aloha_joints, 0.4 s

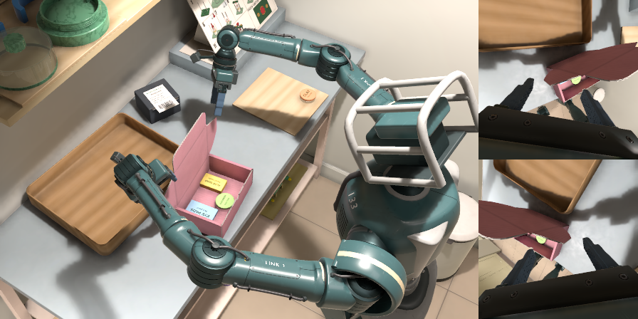R joints 95 34 -90 49 117 -88 -15, 608 -236 1083, -1 45 -89, 51 -77 -39, 86. L joints 103 24 -106 56 129 -75 -3, 607 110 1090, 1 -45 -89, -49 -78 39, 86. Torso joints 446. Base. Camera 63 827 2290, 25 -58 -77, -91 -42 1
[1.798, 0.418, -1.848, 0.978, 2.254, -1.301, -0.051, 0.78, 1.656, 0.599, -1.567, 0.859, 2.042, -1.543, -0.263, 0.79, 0.446, 0.000, 0.000, 0.000]

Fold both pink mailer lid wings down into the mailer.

[1.761, 0.401, -1.895, 1.025, 2.256, -1.202, -0.023, 0.71, 1.621, 0.609, -1.628, 0.949, 2.062, -1.417, -0.197, 0.72, 0.445, 0.000, 0.000, 0.000]
